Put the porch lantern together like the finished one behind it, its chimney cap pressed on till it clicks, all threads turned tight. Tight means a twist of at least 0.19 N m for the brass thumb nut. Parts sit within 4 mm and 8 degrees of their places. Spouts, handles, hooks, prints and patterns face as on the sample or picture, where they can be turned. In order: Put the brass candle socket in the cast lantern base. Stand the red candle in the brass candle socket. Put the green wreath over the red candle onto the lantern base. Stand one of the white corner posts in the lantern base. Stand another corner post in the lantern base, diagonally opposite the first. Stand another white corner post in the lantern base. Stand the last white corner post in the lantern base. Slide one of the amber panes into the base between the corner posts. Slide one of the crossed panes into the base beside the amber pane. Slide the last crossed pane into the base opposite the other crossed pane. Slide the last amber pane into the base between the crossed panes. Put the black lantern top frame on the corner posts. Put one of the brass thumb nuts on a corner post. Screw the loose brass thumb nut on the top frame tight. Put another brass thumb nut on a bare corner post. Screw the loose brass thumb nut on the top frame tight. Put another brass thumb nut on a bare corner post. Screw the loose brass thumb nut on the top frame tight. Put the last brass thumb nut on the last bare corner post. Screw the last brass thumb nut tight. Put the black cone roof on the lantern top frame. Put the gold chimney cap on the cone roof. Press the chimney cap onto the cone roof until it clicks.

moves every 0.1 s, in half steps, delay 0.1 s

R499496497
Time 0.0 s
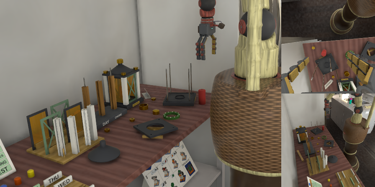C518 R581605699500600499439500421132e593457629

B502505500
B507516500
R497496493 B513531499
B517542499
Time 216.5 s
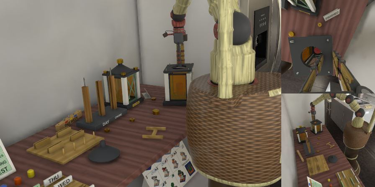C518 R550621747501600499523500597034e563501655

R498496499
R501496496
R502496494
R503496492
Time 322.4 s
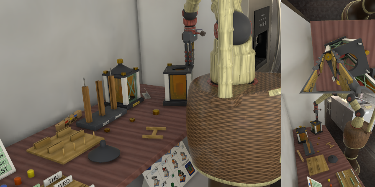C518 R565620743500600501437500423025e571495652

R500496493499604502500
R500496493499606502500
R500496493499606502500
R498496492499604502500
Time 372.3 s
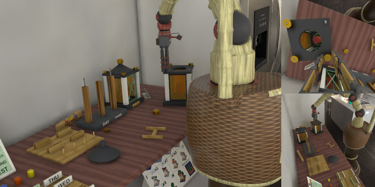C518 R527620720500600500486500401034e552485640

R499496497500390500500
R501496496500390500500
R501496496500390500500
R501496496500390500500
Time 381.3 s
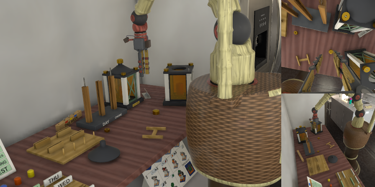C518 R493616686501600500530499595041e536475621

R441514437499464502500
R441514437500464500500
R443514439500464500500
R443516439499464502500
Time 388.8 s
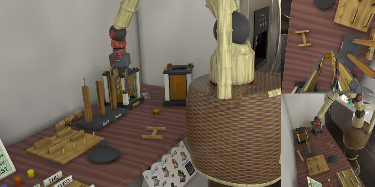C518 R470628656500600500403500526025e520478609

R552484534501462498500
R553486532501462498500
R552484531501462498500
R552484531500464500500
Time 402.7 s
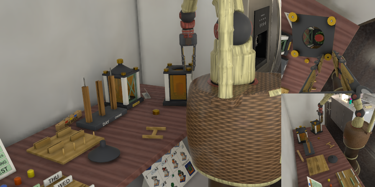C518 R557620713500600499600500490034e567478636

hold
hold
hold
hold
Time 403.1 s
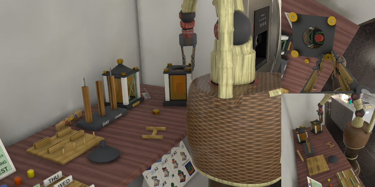C518 R557620713500600499600500490025e567478636

hold
R499496497502524501500
R499496497502568501500
R499496497500600500500
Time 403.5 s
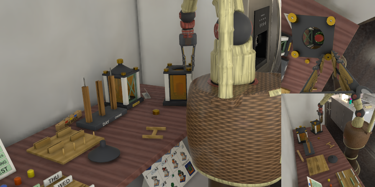C518 R557620713500600499599500483025e567478636

R499496497500610500500
R501496496500612500500
R502496497500612500500
R501496496500610500500
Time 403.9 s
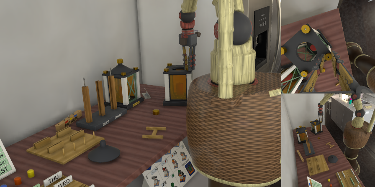C518 R557620713500600500558500418025e567478636

R501496496500610500500
R501496496500610500500
R501496496500612500500
R502496494500612500500
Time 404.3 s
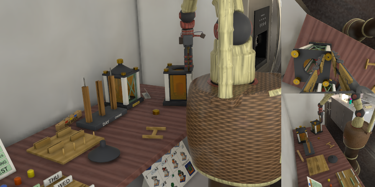C518 R557620713500600500479500402025e567478636

R502496494500610500500
R502496494500610500500
R500496493500612500500
R500496493500612500500
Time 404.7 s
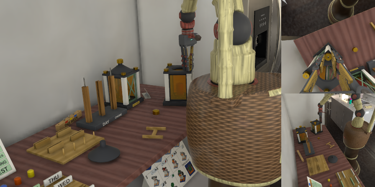C518 R557620713500600500414500450025e567478636

R500496493500610500500
R499496494500610500500
R499496494500612500500
R499496494500612500500
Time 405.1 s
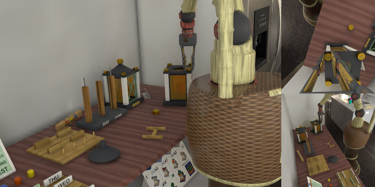C518 R557620713500600500405501530025e567478636

R499496494500610500500
R499496494502610501500
R498496496502612501500
R498496496500612500500
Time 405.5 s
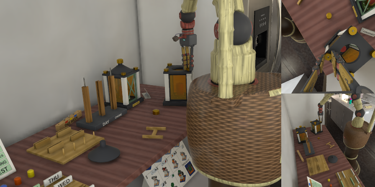C518 R558620713501600500458500591025e567478636

R498496496502610501500
R498496496502610501500
R498496496502612501500
R498496496502612501500
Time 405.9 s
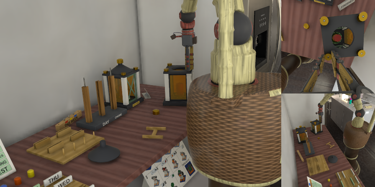C518 R557620713501600500539500592025e567478636

R499496497500610500500
R499496497500586500500
R499496497502542501500
hold
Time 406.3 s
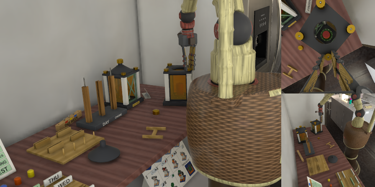C518 R557620713501600499592500539025e567478636

hold
R499496497500500500510
R499496497500500500509
hold
hold
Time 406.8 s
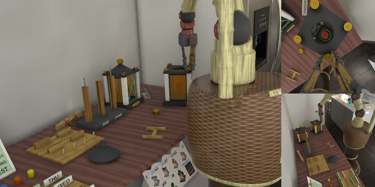C518 R557620713500600500594500535025e567478636

hold
hold
R502496497500492500500
R502496497500454500500
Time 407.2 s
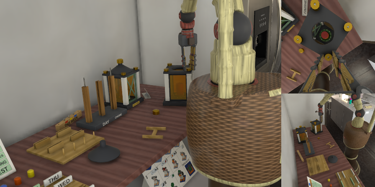C518 R557620713500600500593500536034e567478636

R499496497500414500500
R499496497500394500500
R499496497500388500500
R501496496500388500500
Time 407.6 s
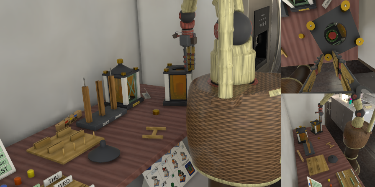C518 R557620713500600500554500584034e567478636

R501496496500390500500
R501496496500390500500
R501496496500390500500
R502496497500388500500
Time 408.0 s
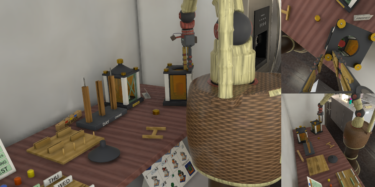C518 R557620713500600500474500597034e567478636

R501496498500388500500
R499496497500390500500
R499496497500390500500
R501496496500390500500
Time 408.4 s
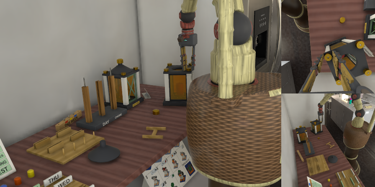C518 R557620713500600500411500546034e567478636

R501496496500390500500
R501496496500388500500
R501496498500388500500
R501496498500390500500
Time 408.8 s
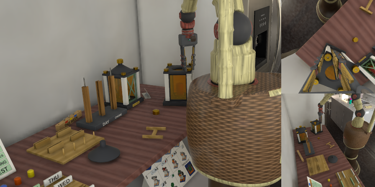C518 R557620713500600500406500465034e567478636

R499496497500390500500
R501496496500388500500
R501496496502388501500
R501496496502390501500
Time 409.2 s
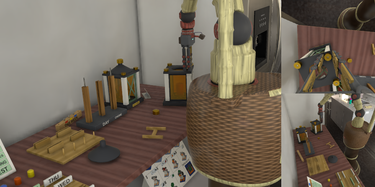C518 R557620713500600499463499407034e567478636

R501496496501390498500
R501496498501390498500
R499496497500388500500
R499496497500388500500
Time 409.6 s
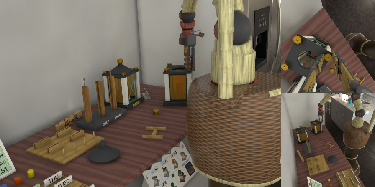C518 R557620713500600500543500410034e567478636

R501496496500390500500
R501496496500390500500
R501496496500396500500
R499496497502436501500
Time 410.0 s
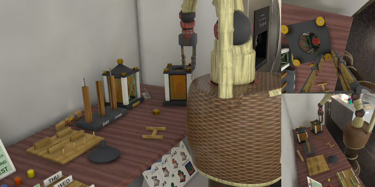C518 R557620713500600499596499471034e567478636

R501496498502478501500
R502496497500496500500
hold
R499496497500500500479
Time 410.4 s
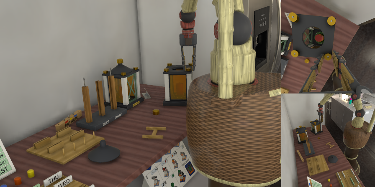C518 R557620713500600500600500490034e567478636

hold
hold
hold
hold
hold
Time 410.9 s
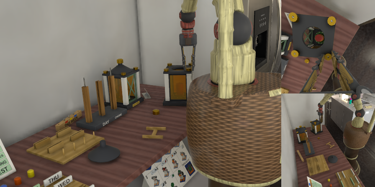C518 R557620713500600500600500490027e567478636

hold
hold
hold
hold
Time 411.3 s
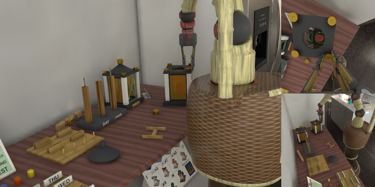C518 R557620713500600500600500490025e567478636

R502496494500508500500
R502496494500548500500
R502498494500588500500
R502498494500608500500
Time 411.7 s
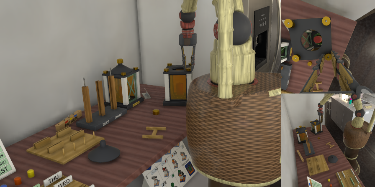C518 R557620713500600500594500467025e567478636

R502498494500612500500
R502498494500612500500
R502498494500612500500
R502498494499612502500
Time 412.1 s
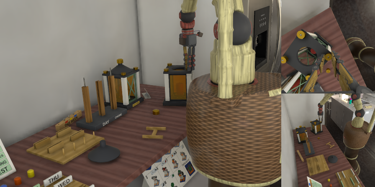C518 R557620713500600500540500408025e567478636

R502498494499612502500
R502498494500612500500
R500498493500612500500
R500498493500614500500
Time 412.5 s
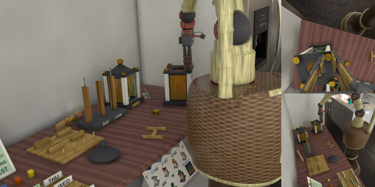C518 R557620713500600500460500409025e567478636

R500498493499614502500
R500498493499612502500
R500498493499612502500
R499498494499612502500
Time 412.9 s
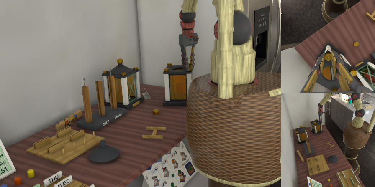C518 R557620713500600500405500469025e567478635

R499498494499612502500
R499498494499612502500
R499498494499612502500
R499498494499614502500
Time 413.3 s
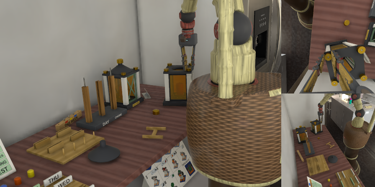C518 R557620713501600500413500549025e567478636

R499498494500614500500
R501498496500612500500
R501498496502612501500
R501498496502612501500
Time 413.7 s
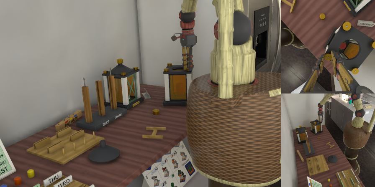C518 R557620713501600500478500598025e567478636

R501498496500610500500
R501498496500610500500
R501498496500612500500
R501498496500612500500
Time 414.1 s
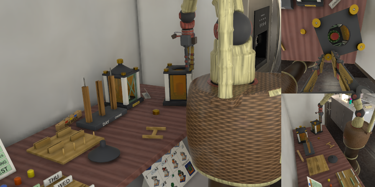C518 R557620713500600500558500582025e567478636

R501498496502604501500
R501498496502564501500
R501498496500522500500
hold
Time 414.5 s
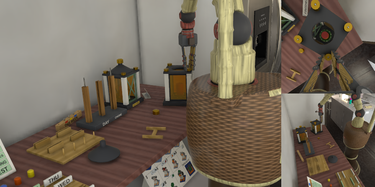C518 R557620713500600500594500535025e567478636

hold
R501498496500500500510
R501498496500500500509
hold
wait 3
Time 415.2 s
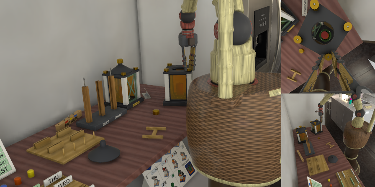C518 R557620713500600500594500534030e567478636

R501494498500492500500
R501496498500454500500
R499496497500412500500
R499496497500394500500
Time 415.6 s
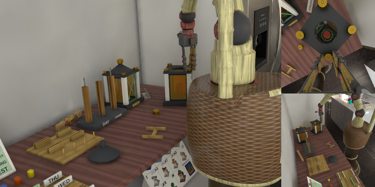C518 R557620713500600500583500555034e567479636

R499494497500390500500
R502496497500388500500
R502496497500388500500
R501496496500390500500
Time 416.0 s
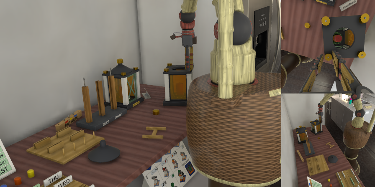C518 R557620713500600499515501599034e567479636

R499496497500390500500
R499496497500388500500
R499496497502388501500
R499496497502390501500
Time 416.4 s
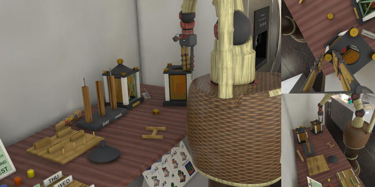C518 R557620713500600499437501578034e567479636

R502496497500390500500
R502496497500390500500
R499496497500390500500
R499496497501388498500
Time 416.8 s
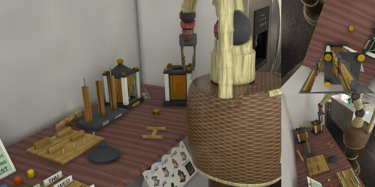C518 R557620713500600500400500507034e567479636

R501496496501388498500
R501496496500390500500
R501496496500390500500
R501496498500388500500
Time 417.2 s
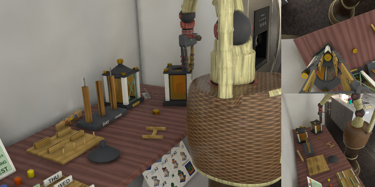C518 R557620713500600500428500431034e567478636

R499496497500388500500
R499496497500390500500
R499496497500390500500
R499496497502390501500
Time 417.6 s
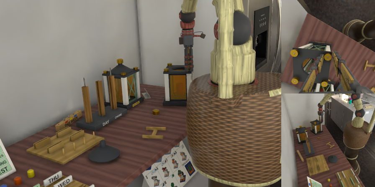C518 R557620713500600499503499400034e567479636

R501496496502388501500
R502496497501388498500
R502496497501390498500
R499496497500390500500
